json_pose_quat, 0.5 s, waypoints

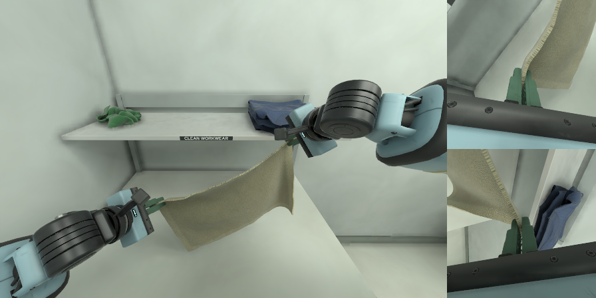R 574 -194 1260, 81 4 -59, 51 44 73, 4. L 489 181 1104, 85 -29 -44, -53 -45 -72, 3. Base. Head 0 26. Camera 146 0 1440, 90 0 -44, 0 -100 0
{"right": {"position": [0.574, -0.194, 1.260], "rotation": [0.377, 0.463, 0.761, 0.253], "gripper": 0.004}, "left": {"position": [0.489, 0.181, 1.104], "rotation": [0.155, -0.686, 0.501, -0.504], "gripper": 0.003}, "base": [0.000, 0.000, 0.000], "head": [0.000, 0.452]}

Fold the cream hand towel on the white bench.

{"right": {"position": [0.549, -0.204, 1.210], "rotation": [0.324, 0.550, 0.720, 0.271], "gripper": 0.006}, "left": {"position": [0.494, 0.200, 1.123], "rotation": [0.174, -0.656, 0.586, -0.443], "gripper": 0.000}}
